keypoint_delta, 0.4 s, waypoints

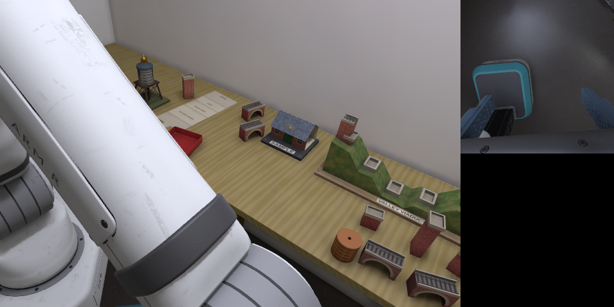R 17 401 72, 0 100 0, 14 0 -99, 110. Base. Camera 1430, 4 63 78, 100 -6 0

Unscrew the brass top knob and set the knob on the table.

B506500505
